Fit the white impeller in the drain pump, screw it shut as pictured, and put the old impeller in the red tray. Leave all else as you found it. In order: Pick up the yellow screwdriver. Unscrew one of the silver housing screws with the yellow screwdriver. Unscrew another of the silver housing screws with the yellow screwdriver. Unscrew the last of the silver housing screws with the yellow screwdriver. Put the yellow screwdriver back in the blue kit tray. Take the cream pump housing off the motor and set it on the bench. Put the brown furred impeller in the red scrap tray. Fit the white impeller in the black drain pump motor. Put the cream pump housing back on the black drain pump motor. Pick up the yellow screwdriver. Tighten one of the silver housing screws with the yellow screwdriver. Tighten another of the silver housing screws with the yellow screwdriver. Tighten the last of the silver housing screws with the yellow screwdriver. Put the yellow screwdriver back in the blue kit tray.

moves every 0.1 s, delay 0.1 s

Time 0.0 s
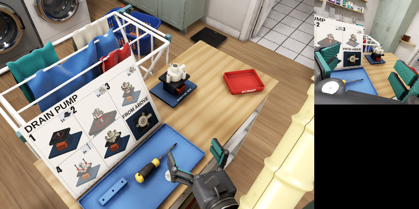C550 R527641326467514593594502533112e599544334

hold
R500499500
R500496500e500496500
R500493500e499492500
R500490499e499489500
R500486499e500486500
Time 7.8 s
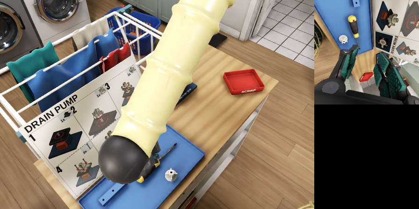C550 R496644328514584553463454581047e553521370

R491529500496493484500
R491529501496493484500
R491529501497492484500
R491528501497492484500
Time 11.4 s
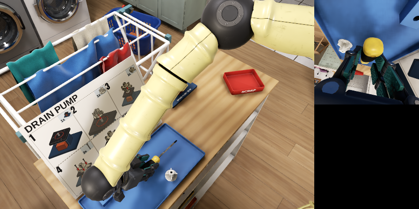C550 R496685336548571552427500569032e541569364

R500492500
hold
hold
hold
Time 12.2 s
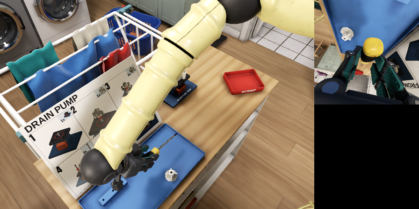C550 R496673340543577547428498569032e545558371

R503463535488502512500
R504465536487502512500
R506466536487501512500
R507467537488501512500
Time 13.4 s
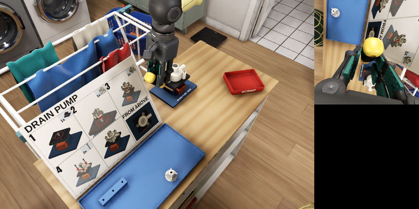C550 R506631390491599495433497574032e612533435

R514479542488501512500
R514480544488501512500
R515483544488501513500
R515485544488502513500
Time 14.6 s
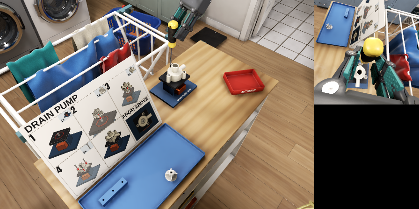C550 R521623433449575458437500578032e669559450

hold
R500500500
R498501498
R495501493
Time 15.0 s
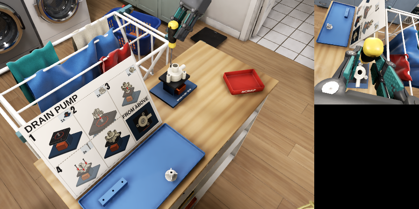C550 R521623432449575458437500578032e669559450

R495507492
R497517495
R500519499499500500500
R501512500
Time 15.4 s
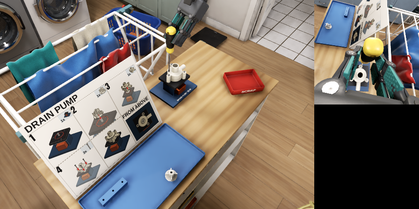C550 R519628430449575458437500578032e667560450

R500506500
R500504499
R500504498
R500505499
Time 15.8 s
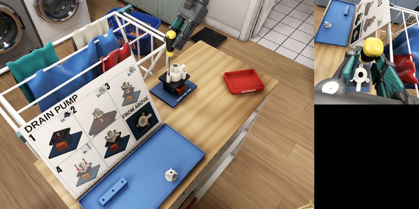C550 R519631430449575458437500578032e666562450

R500505499500500500507
hold
R500504499501500498500
R500503499503500495500
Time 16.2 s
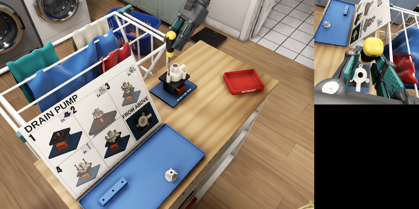C550 R519632430448575458437500578033e667562450

R500503499506500492500
R499502499508500489500e482486499
R499501499510500487500
R499501500511500487500
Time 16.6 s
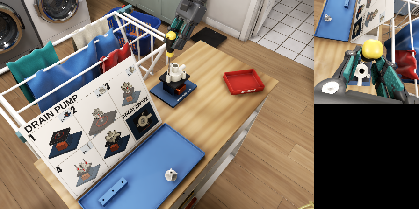C550 R519631430458584465437500578033e662558450

R499501500511500487500
R500500499511500487500
R499500499511500487500
R499500499511500487500
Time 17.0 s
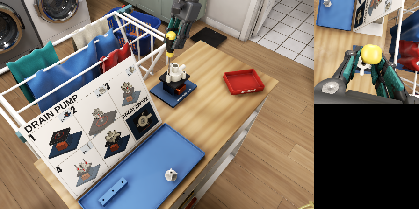C550 R519631430475594479437500577033e652549449

R499500499511500487500
R499499499511500487500
R499499500510500488500
R498500499508500491500
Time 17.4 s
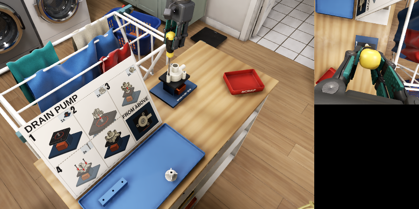C550 R519630429493600493437501577032e640540445

R499500499506500494500
R500500500503500497490
hold
hold
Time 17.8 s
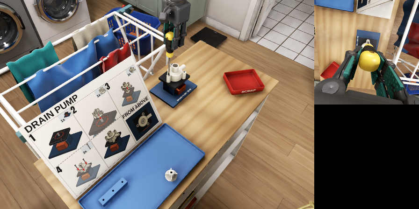C550 R518630429500600499437501577032e633536443

hold
hold
hold
R499502500501494500500
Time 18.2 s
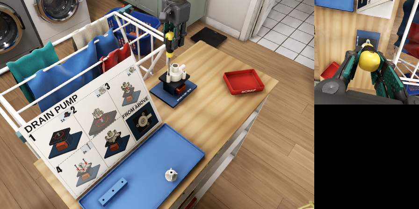C550 R518630429500600499437501577031e633536443

R499504500501485500500
R498504501501473500500
R497504503500462500500
R496504505500455499500
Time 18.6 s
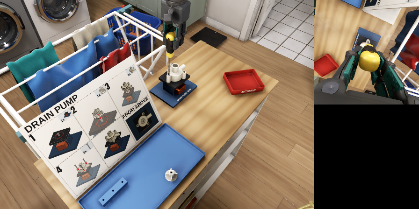C550 R518630430500600500416500555031e633537443

R495504505500451500500
R494504504501450500500
R493504502502450500500
R492504501502450500500e495511501
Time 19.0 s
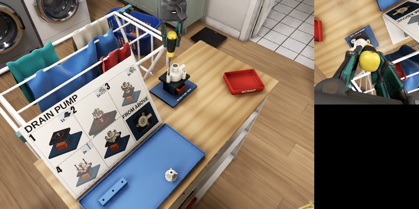C550 R516630431501600499401500484031e631540444

R492504499501450501500e496510501
R493504498501450501500e496506500
R494504496501450502500e496506500
R494502495501450502500e499507501
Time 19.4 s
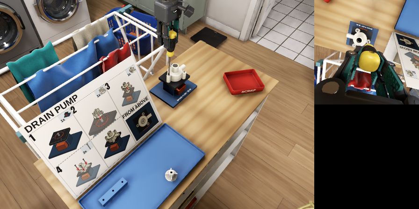C550 R513630431502600500439501420031e628543443

R495500495500453502500
R497496497500471502500
R499493499500493502500
R501493502500520502500
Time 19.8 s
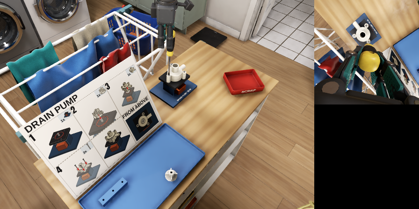C550 R511629429501600500488500401031e628545443

R503497504500542501500
R505499505500550500500
R506500504500552500500
R506500502500551500500
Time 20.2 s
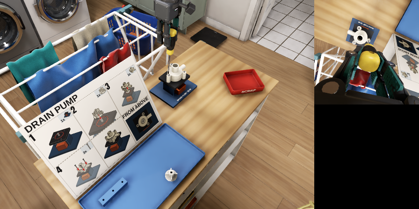C550 R513628431500600500433500426031e630542444

R507499501500550500500
R507499499500550500500
R506499498500550500500e505495500
R506499497499549500500e506498501
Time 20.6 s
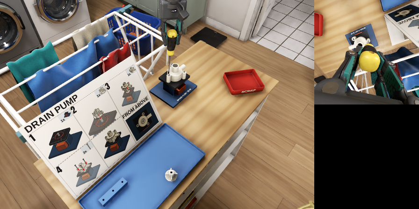C550 R516628431500600500400500494031e632539443

R506500496499550500500e504495500
R505500495500550500500
R504499494500549500500
R503499493500549500500
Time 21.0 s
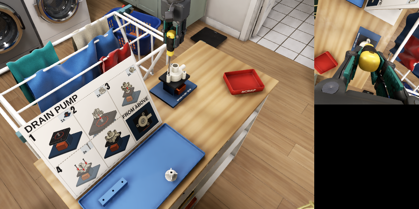C550 R519628430500600500424501565031e633537443

R502499493500549500500
R501500492500550500500
R499499492500550500500
R498499493500550500500e495491496
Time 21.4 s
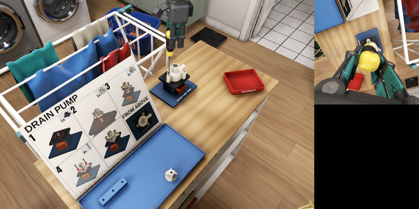C550 R519628427500600499489501599031e633532442

R496499494500550501500e494492496
R495500494500549501500e493493496
R495499495500549500500
R495499497500550500500
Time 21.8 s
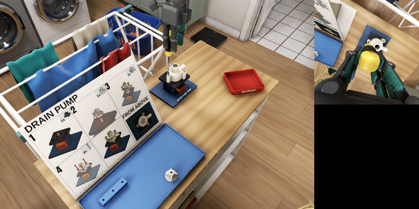C550 R518628424500600499561501579031e630528440

R493499497500552500500
R493499498500552500500
R494500500501552500500
R494500501501547500500
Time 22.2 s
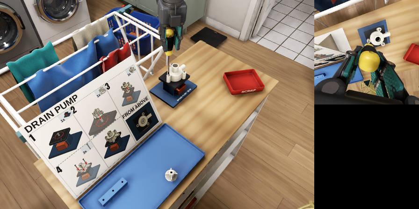C550 R515628424500600499599500512031e625523437

R496499500500527500500
hold
R500499500500501501500
hold
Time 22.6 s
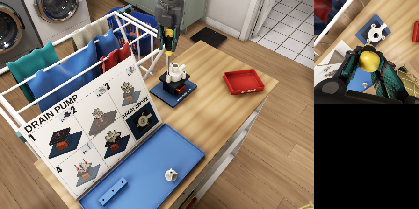C550 R513628424500600500598500478031e623520435

hold
hold
hold
R500499499
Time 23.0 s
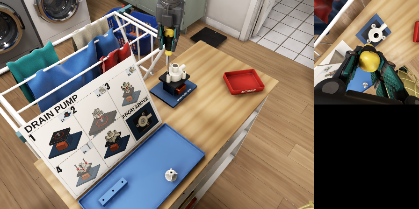C550 R513628424499600500597501478031e623520435

hold
R500499499
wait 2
R500500499
R500502499501500499500
R500505500
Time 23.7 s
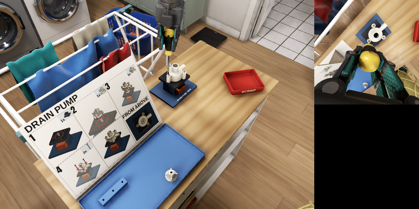C550 R514628424499600500597501478031e623520435

R500507500500499500500
R501506499500494500500
R502504498500486500500
R504504499499473500500
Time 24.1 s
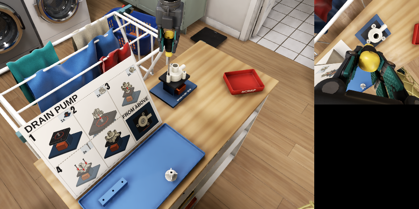C550 R514630424500600501599500484031e622520435

R505504499499461500500
R507504500499454500500
R508504501499450500500
R507504502499449500500e513517510
